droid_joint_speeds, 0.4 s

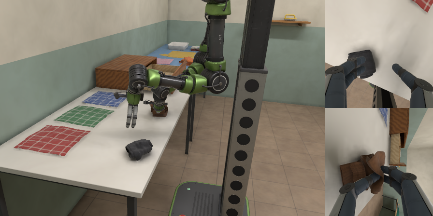R joints -53 4 74 -22 -95 128, 367 -82 65, 26 -89 -38, 11 -36 93, 0, tips 0 -5 140, 12 10 146, -12 11 146. L joints 33 -11 114 42 -101 85, 396 333 136, 13 5 -99, 36 -93 0, 59, tips 0 39 146, 12 -38 147, -12 -38 146. Torso joints 751. Base. Camera 30 1386 642, 19 -91 -37, -98 -22 3

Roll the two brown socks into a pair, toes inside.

[0.05, -0.07, 0.14, 0.29, 0.18, -0.06, 1.00, 0.000, 0.000, 0.000, 0.000, 0.000, 0.000, 0.000, 0.000, 0.000, 0.00, 0.00, 0.00, 0.00, 0.00, 0.00, 0.53, 0.000, 0.000, 0.000, 0.000, 0.000, 0.000, 0.000, 0.000, 0.000, 0.000, 0.000, 0.000, 0.000]
